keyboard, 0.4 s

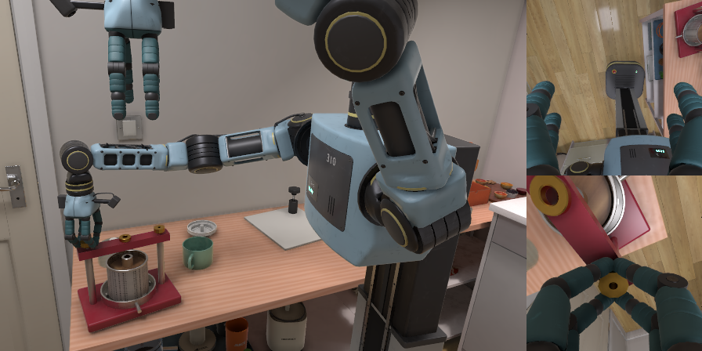R -418 480 838, 0 100 0, 1 0 -100, 0, tips 19 -7 130, 19 6 129, -19 6 130, -19 -7 129. L -161 75 507, 0 100 0, -24 0 97, 112, tips 19 66 131, 19 -66 131, -19 -66 131, -19 66 131. Base. Camera 1490, 2 32 95, 100 -5 0

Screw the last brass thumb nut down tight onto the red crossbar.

R> a1 f1 e50 thumb 0 -3 1 index 0 5 2 middle 0 5 2 ring 0 -4 2
